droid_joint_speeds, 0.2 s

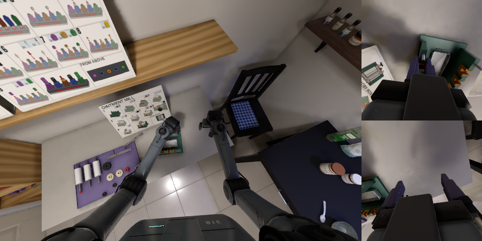R joints 6 -1 -5 86 0 -92 5, 469 -208 117, 0 0 -100, 0 -100 0, 94. L joints 13 -5 -26 72 -15 -85 -46, 451 30 85, 0 0 -100, -100 -5 0, 18. Torso joints 632. Base. Camera 216 -3 940, 36 -2 -93, -6 -100 0

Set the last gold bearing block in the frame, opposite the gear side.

[0.00, 0.00, 0.00, 0.00, 0.00, 0.00, 0.00, 0.00, -0.02, -0.02, -0.04, -0.04, 0.34, 0.05, -0.30, 0.67, 0.001, 0.000, 0.000, 0.00]
